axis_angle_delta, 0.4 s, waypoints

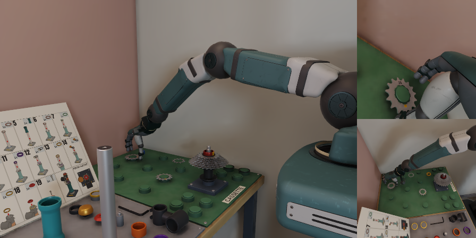R 824 -180 28, 17 -4 -98, 95 -24 17, 72, tips 15 3 124, 21 90 125, 4 90 125. Base. Camera 4 632 405, 58 -79 -20, -81 -59 -1

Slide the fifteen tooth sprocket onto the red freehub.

position: 0.5 0.4 0.0; rotation: -0.04 0.98 -0.18 0.4; gripper: 7.2; thumb: 0.0 0.1 0.0; index: 0.0 0.0 0.0; middle: 0.0 0.0 0.0
base: 0.1 0.0 0.0
